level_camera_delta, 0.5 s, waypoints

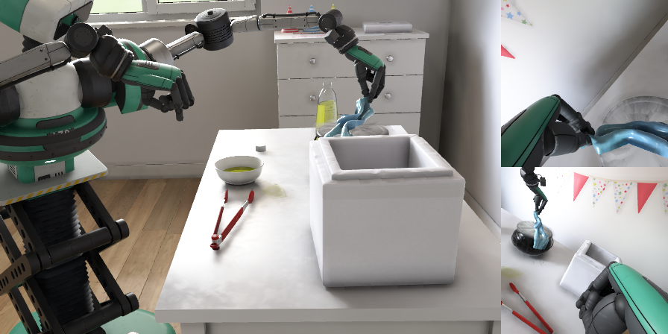R -147 244 970, 24 94 23, 96 -26 4, 0, tips 21 44 80, 17 47 124, 6 44 74, -10 40 67, -22 39 60. L 300 312 1362, 0 100 2, -95 0 31, 0, tips 14 -44 125, 23 -53 126, 6 -51 127, -10 -43 55, -22 -42 50. Camera 524, -1 34 94, 100 4 0

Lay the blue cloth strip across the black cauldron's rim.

R500500500501499500500t500499500i499502501m500500501r500500500l500500500 L522544525500501500500t503478491i498516493m499514493r500500500l500500500
